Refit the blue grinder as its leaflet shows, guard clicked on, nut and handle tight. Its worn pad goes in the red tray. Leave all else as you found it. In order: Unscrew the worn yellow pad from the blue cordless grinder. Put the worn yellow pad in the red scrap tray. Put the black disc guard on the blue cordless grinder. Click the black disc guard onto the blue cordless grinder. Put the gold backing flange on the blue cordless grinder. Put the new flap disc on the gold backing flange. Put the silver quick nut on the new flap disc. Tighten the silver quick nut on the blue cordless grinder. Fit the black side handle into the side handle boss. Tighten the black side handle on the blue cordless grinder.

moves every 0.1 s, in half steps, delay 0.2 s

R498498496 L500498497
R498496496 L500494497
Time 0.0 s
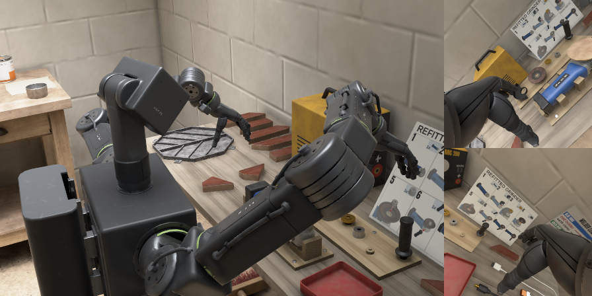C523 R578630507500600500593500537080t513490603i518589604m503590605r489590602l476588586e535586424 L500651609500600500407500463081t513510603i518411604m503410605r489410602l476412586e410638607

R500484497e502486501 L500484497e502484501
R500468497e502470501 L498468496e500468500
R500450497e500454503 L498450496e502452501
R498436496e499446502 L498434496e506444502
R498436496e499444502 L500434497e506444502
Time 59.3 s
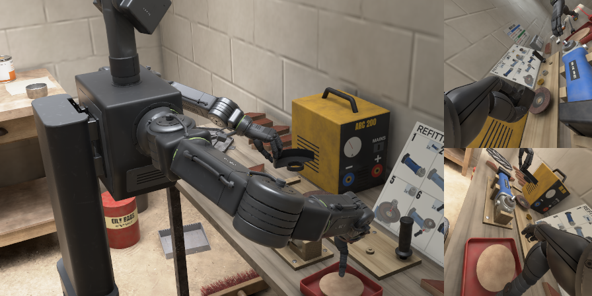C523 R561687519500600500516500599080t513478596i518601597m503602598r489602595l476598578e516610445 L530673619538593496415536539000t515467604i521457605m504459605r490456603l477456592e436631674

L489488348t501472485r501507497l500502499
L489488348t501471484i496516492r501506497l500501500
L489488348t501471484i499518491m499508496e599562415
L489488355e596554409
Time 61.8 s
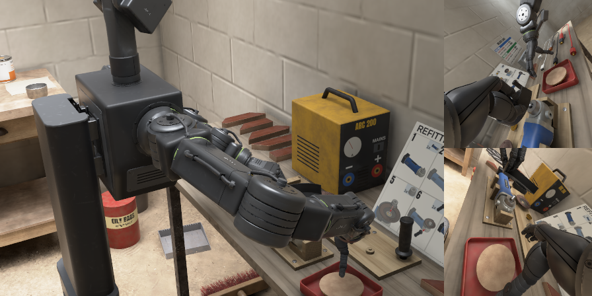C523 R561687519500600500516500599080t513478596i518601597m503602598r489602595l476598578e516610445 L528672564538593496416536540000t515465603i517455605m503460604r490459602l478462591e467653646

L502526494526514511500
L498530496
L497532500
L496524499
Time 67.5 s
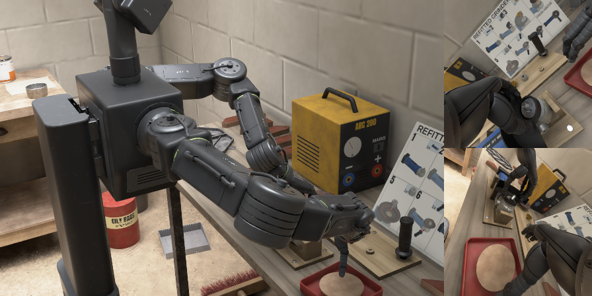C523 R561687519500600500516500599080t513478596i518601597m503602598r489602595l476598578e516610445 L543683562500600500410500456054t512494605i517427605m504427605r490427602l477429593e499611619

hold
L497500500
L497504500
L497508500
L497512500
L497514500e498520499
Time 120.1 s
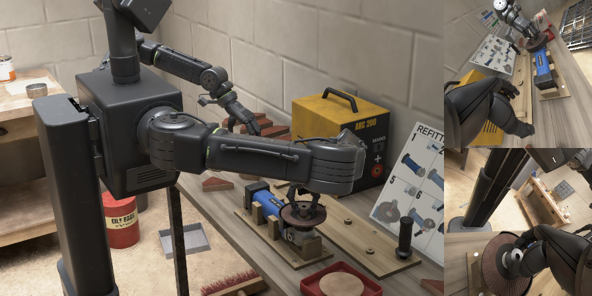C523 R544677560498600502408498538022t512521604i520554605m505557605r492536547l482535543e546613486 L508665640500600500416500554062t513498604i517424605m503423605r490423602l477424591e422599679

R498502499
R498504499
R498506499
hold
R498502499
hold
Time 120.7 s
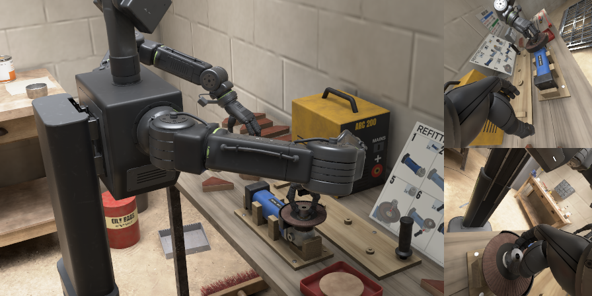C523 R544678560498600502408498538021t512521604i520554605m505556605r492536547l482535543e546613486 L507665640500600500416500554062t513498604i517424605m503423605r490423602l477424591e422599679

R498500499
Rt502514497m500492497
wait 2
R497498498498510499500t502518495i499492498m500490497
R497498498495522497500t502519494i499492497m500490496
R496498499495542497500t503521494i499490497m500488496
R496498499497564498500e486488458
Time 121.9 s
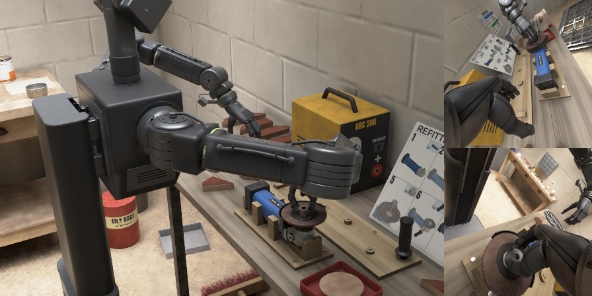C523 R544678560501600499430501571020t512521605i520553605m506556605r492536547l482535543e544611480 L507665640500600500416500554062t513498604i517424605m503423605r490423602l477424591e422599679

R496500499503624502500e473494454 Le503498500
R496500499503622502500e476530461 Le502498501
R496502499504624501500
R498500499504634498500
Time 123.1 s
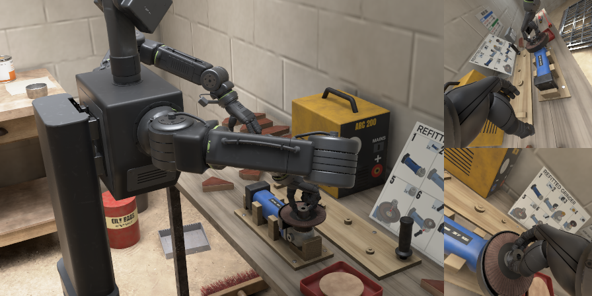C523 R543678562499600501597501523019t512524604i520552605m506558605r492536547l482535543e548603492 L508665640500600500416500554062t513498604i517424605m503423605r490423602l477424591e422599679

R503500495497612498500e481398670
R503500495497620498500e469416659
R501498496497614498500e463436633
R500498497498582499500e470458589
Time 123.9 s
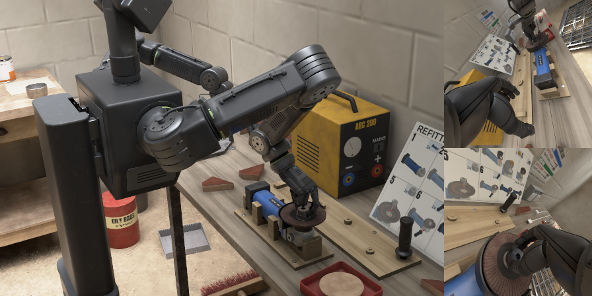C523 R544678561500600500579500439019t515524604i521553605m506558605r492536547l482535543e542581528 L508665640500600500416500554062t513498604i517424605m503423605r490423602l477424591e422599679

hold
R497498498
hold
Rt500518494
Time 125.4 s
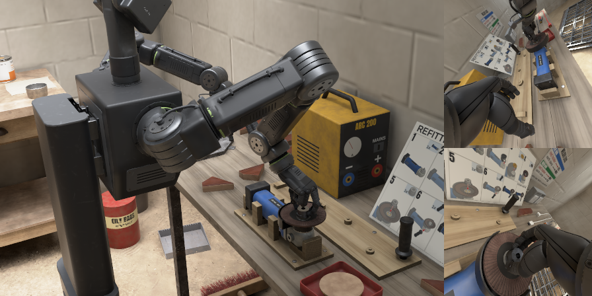C523 R544679561500600500587500450031t515518604i520560605m504563606r492536547l482535543e541578527 L507665640500600500416500554062t513498604i517424605m503423605r490423602l477424591e422599679

R496498492502352501500t499499500m500499500r500500502e529546323
R497498493502348501500r500500502l500500501e518564290
R497498493503348500500l500500501e495568291
R499498494504350498500l500500501e477560317
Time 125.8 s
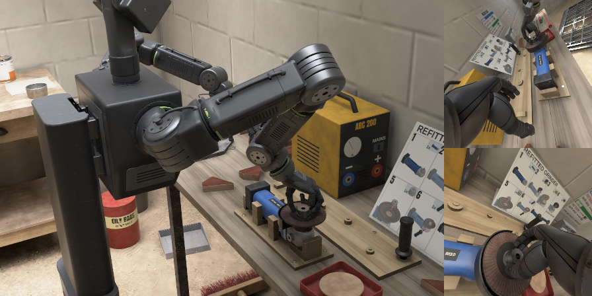C523 R544678561499600499599501511035t513516604i520563605m505564605r492535552l482534547e544579513 L507665641500600500416500554062t513498604i517424605m503423605r490423602l477424591e422599679

R499498494504354498500r500500502l500500501
R501496496504376498500l500500501
R503496500506400499500r500499502l501499502
R504496501506420499500
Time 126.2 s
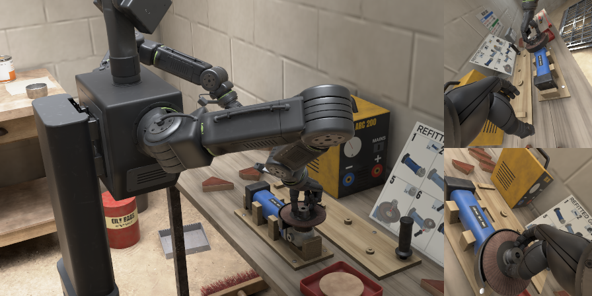C523 R543679560499600497551503586035t513516604i520563605m505563605r492534554l482533548e542589481 L507665640500600500416500554062t513498604i517424605m503423605r490423602l477424591e422599679

R503496502504430501500
R503496502503434500500e502516494
R503496502503432500500e503548482
R499496502503428500500e503576478
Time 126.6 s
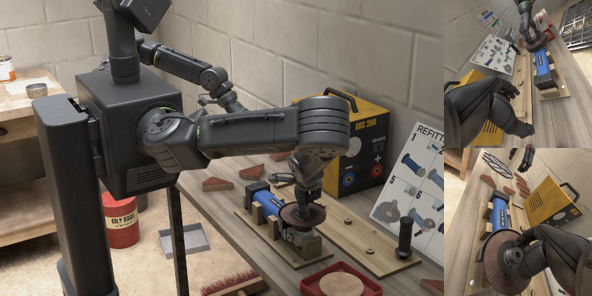C523 R544679560500600498507502600035t513516604i520563605m505563605r492533556l482532550e541590478 L508665640500600500416500554062t513498604i517424605m503423605r490423602l477424591e422599679

R496496499503424502500
R497496498503414502500
R497498498503392502500
R497498500503370502500
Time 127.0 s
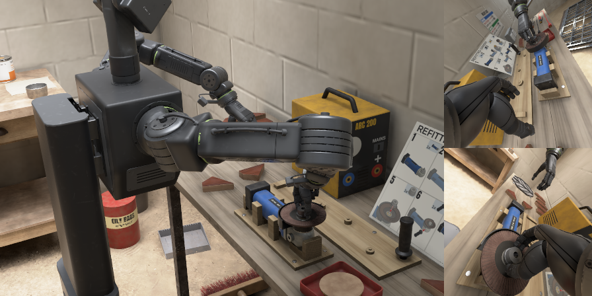C523 R544679560501600498468502595035t513516604i520563605m505563605r492533556l482532550e542600476 L507665640500600500416500554062t513498604i517424605m503423605r490423602l477424591e422599679

R496498502503356502500e536530599
R498498503502350501500e536512619
R496498502500346503500e531486637
R496498502499346502500e521458647
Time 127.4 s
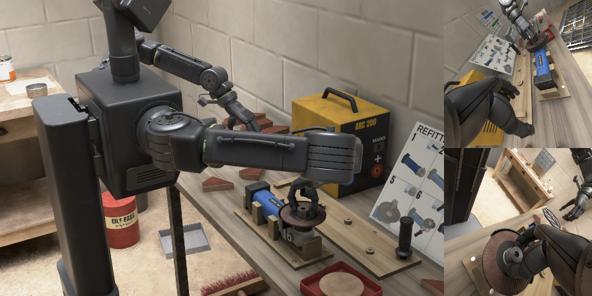C523 R544679560501600500415501553035t513516604i520563605m505563605r492533556l482532550e547606488 L508665640500600500416500554062t513498604i517424605m503423605r490423602l477424591e422599679

R497496500498346499500e507424664
R500496500498346499500e488402670
R501496498498346496500e471398663
R502496497497354498500e463416636
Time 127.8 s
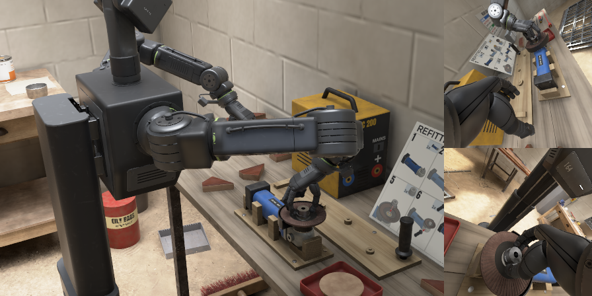C523 R543679561500600502404500471035t513516604i520563605m505563605r492533556l482532550e549597511 L508665640500600500416500554062t513498604i517424605m503423605r490423602l477424591e422599679

R503496495497370498500
R505496493497396498500e475464563
R505498493498434496500e484478537
hold
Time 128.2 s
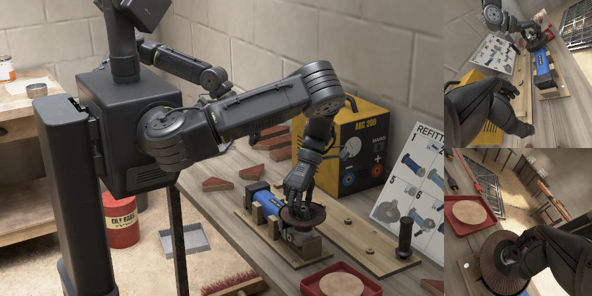C523 R543678561499600501452500412035t513516604i520563605m505563605r492533556l482532550e544586528 L507665641500600500416500554062t513498604i517424605m503423605r490423602l477424591e422599679

hold
hold
hold
hold
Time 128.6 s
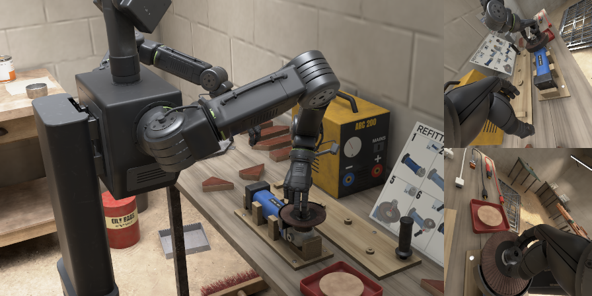C523 R544678561500600500471500404035t513516604i520563605m505563605r492533556l482532550e543585531 L507665640500600500416500554062t513498604i517424605m503423605r490423602l477424591e422599679

R498498496500500500500
R499500494
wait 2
R501500496
hold
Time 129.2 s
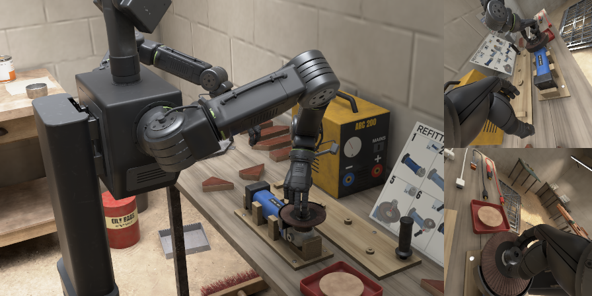C523 R544679561500600500472500404035t513516604i520563605m505563605r492533556l482532550e543585531 L507665640500600500416500554062t513498604i517424605m503423605r490423602l477424591e422599679

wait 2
Rt500504500i500496500m500496500
R501498496t500509500i500490500m500490500
R501498496500502500500t500503500i500499500m500499500r500500499
R501498496500506500500t500509498i500496499m500497498r500500498l500501499
R500500497500514500500t501516496i499494498m500494497r500500497l500500498
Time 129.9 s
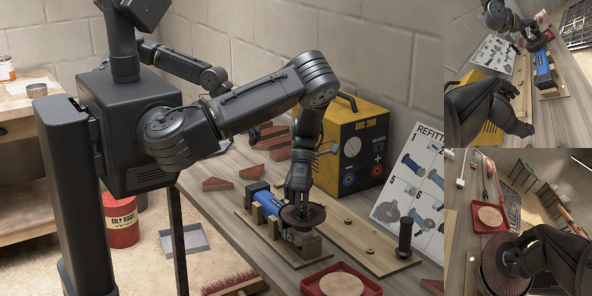C523 R544678560500600500472500404025t513520604i520558606m505558606r492533556l482532550e543585530 L507665640500600500416500554062t513498604i517424605m503423605r490423602l477424591e422599679

R498500496500524500500t502519494i499491498m500491497
R498500496500542500500r500500497l501500498
R499500494500564500500t503519494i499491497m500491497l501500498e509514480
R499500494500594500500r500500498
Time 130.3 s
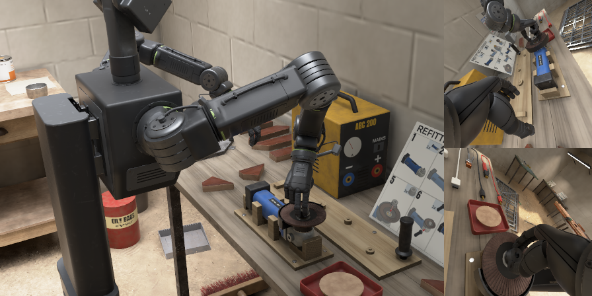C523 R544679560500600500463500407022t512523604i520557605m505558604r492533553l482533548e544586529 L507665641500600500416500554062t513498604i517424605m503423605r490423602l477424591e422599679

R498500496501620498500r500500498l500500498e522532430
R500500497503636500500i499491498r500500498e525542398
R500500497502644501500e524558372
R499500494502648501500i498491498r500501498l500501499e514568351
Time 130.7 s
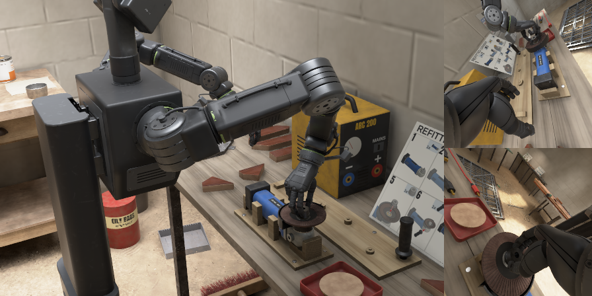C523 R544679560501600500422500437022t512523604i520557605m505557604r492533550l483533545e547589520 L507665641500600500416500554062t513498604i517424605m503423605r490423602l477424591e422599679

R499500494502650501500e501574342
R501500496502650501500e487570344
R501500496502650501500
R501500496502650501500t504519494m500492498r499501499l500501499
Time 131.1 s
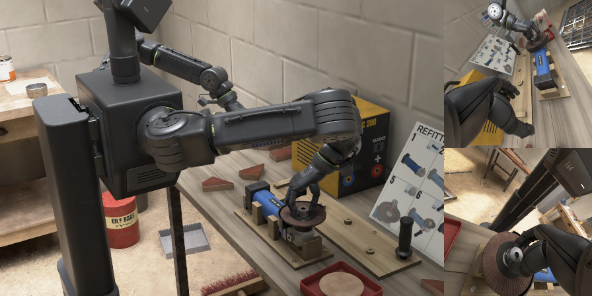C523 R544679560501600500400501502022t512523604i520557605m505557604r492534549l482534544e549597502 L507665640500600500416500554062t513498604i517424605m503423605r490423602l477424591e422599679

R500500497502648501500e460514386
R500500497503638500500e460514404
R500500497503626500500e466510427
R500500497504616501500e471508443
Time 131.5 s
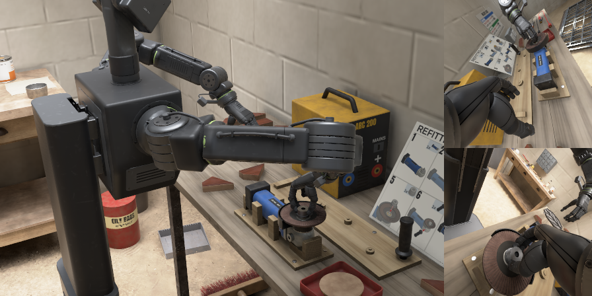C523 R544679560501600498441502581022t513524604i520558605m505558604r491535548l482535543e543602477 L507665640500600500416500554062t513498604i517424605m503423605r490423602l477424591e422599679

R497500498504610501500t502517495i498488497m500490498r500501499e473530452 Le503496500
R497500498504608501500e476554458 Le503496500
R497502498504616498500
R498500499502630497500
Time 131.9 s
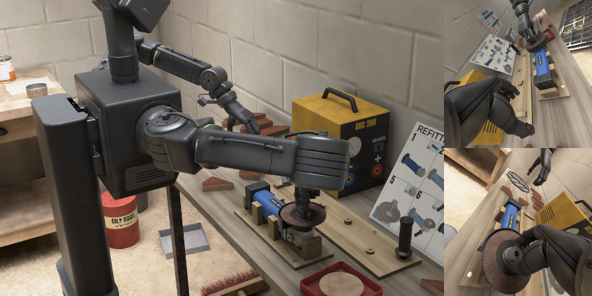C523 R544679560500600498502502600022t514524604i520558605m505558605r491535547l482535543e538606468 L507665641500600500416500554062t513498604i517424605m503423605r490423602l477424591e422598679

R500500500502642497500e520552538
R500500500505648496500e536542577
R499500502505636496500e553496613
R498500503504616498500t500518494m499492497e562418649 Le503502500
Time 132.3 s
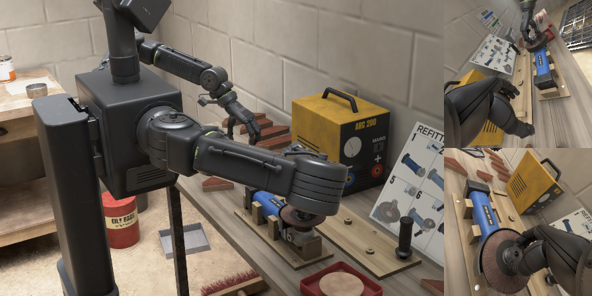C523 R544679560499600498566503575022t514524604i520558605m505557605r491536547l482535543e540615472 L507665640500600500416500554062t513498604i517424605m503423605r490423602l477424591e422598679

R499500502501598498500e552362673
R501500498498592496500e532342684
R503500495495606497500e504356696
R505498493495622497500e483384688
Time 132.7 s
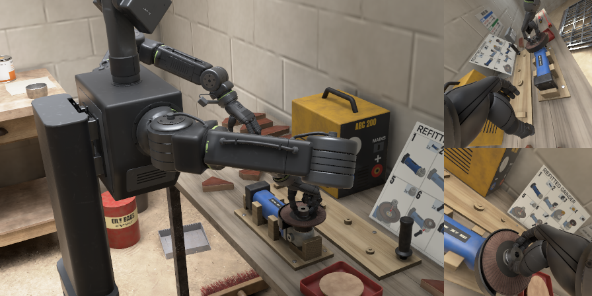C523 R543679560498600502598502521021t511523604i520557605m504558604r491536547l482535543e548599495 L508665640500600500416500554062t513498604i517424605m503423605r490423602l477424591e423598679

R503498495495624497500t505518494i499490497e470414665
R503498495497610498500e465438630
R501498496498576496500
R501498496
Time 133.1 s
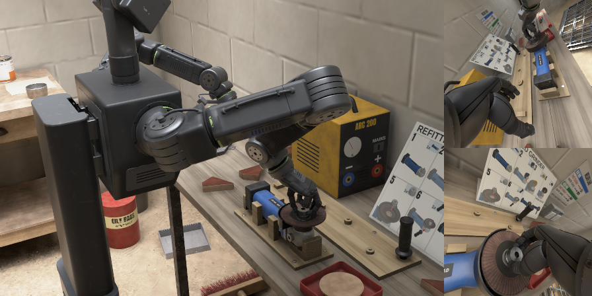C523 R544679560499600501592501460021t512523604i520557605m504557604r491536547l482535543e545584521 L507665641500600500416500554062t513498604i517424605m503423605r490423602l477424591e422599679

R501498496498518499500
Rt503520493m501494498
hold
hold
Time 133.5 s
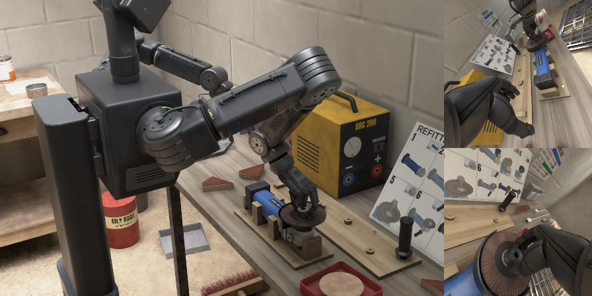C523 R544679560500600500578500438021t513522604i520557605m504556604r491536547l482535543e543581526 L507665641500600500416500554062t513498604i517424605m503423605r490423602l477424591e422599679

hold
Rt501510497i499495499m500497499e494492513
R502500497500498500500t500500501i499500500m499500500
R502500497500494500500t500499500i500501500m500501500e491486513
R500500497500490500500t500499500i500502500m500502500e494490508
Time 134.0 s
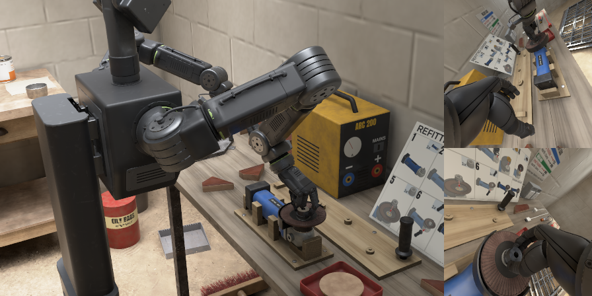C523 R544679560500600500578500438023t513521604i520557605m505556604r491536547l482535543e543581527 L507665641500600500416500554062t513498604i517424605m503423605r490423602l477424591e422598679

R500498497501478498500t500499499i500503500m500503500
R500498497500462500500t500499500i500503500m500503500
R500500497500424500500t500496500i500504500m500504500r500500502l500500501
R498500496500390500500t500497500r500499503l500498505e509492438
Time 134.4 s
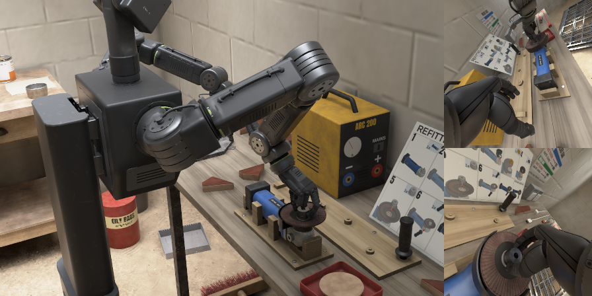C523 R544679560500600500582500443028t513518604i520559605m505559605r491536547l482535543e542579527 L507665641500600500416500554062t513498604i517424605m503423605r490423602l477424591e422598679

R496500495500364500500m500502501r500499506e522518381
R493500495502352501500m500501501r500499505l500499502e526544328
R496498495503348500500r500500503l500500501e515564295
R497498493503348500500r500500502l501500501e494568290
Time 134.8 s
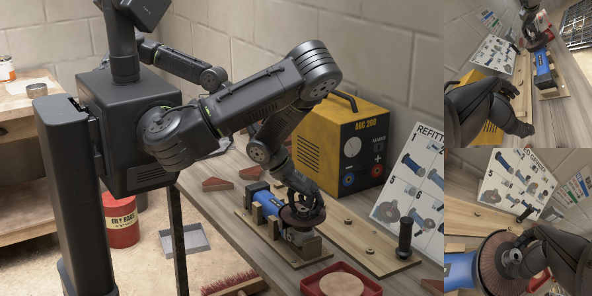C523 R544679560499600499600501499034t512515604i520563605m505562605r492534552l482533547e545580513 L507665641500600500416500554062t513498604i517424605m503423605r490423602l477424591e422599679

R499498494504348498500e475562316
R499498494504352498500l500500501
R501496496504374498500r500500501l500500502
R503494500506398499500
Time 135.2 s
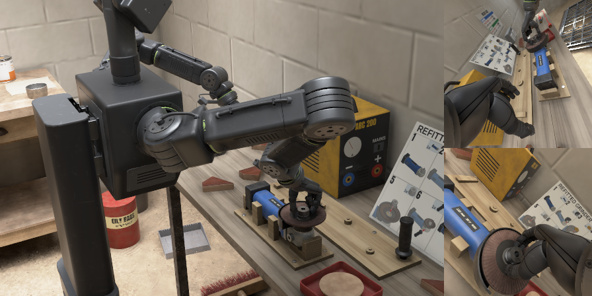C523 R544679560498600498568503573035t513515604i520563605m505563605r492534554l482533548e543589483 L508665640500600500416500554062t513498604i517424605m503423605r490423602l477424591e422599679

R502496501506420499500r500499501e491510474
R502496501504430501500
R504498501503432500500e502514497
R505496503503430500500e504544488
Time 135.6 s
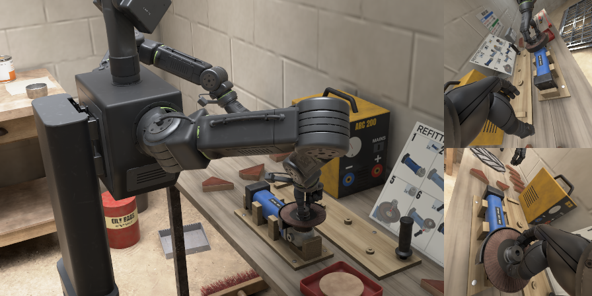C523 R544679559500600498522502598035t513515604i520563605m505563606r492534555l482533550e541590477 L507665640500600500416500554062t513498604i517424605m503423605r490423602l477424591e422599679

R500498503504426501500e502576477
R496496502503422502500
R496496499503408502500
R498496499503388502500
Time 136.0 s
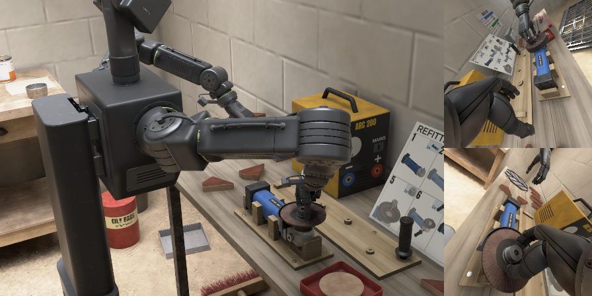C523 R545679560501600498479502598035t513515604i520563605m505563606r492533556l482533550e541599475 L507665640500600500416500554062t513498604i517424605m503423605r490423602l477424591e422599679

R497498500503366502500
R496498502503354502500e537526600
R496498502502348501500e537508621
R496498502502346501500e531478637
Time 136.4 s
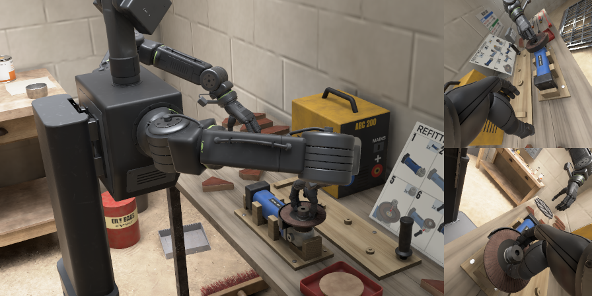C523 R545679559501600499426501567035t513515604i520563605m505563606r492533556l482533550e545606483 L507665640500600500416500554062t513498604i517424605m503423605r490423602l477424591e422599679

R496498502500346500500e522456650
R498496503498346499500e506420665
R500496500497346498500e487400672
R502496497497346498500e472404661
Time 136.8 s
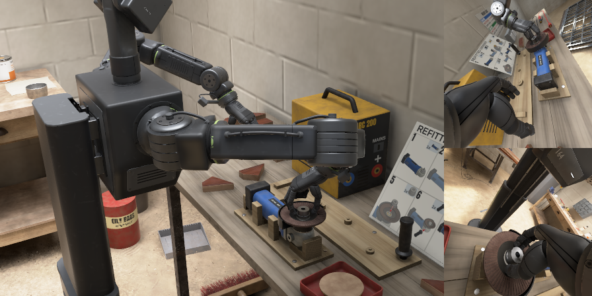C523 R544679560500600502401500490035t513515604i520563605m505563606r492533556l482533550e549601505 L508665640500600500416500554062t513498604i517424605m503423605r490423602l477424591e422599679

R503496495497354498500e466424632
R503496495497372498500e468446595
R503496495497400498500
R502498494498438496500
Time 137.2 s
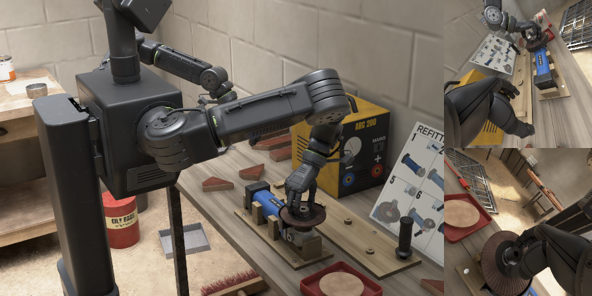C523 R544679561499600501440500420035t513515604i520563605m505563606r492533556l482533550e545588526 L507665641500600500416500554062t513498604i517424605m503423605r490423602l477424591e422599679

hold
hold
hold
R500498497500500500500
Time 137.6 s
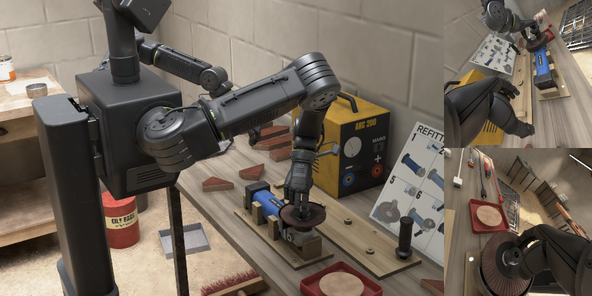C523 R544679560500600500471500404035t513515604i520563605m505563606r492533556l482533550e543585530 L507665640500600500416500554062t513498604i517424605m503423605r490423602l477424591e422599679

hold
hold
R500500497t500502500i500498500m500497499
Rt500507500i500493500m500494499
Rt500510500i500491500m500495500
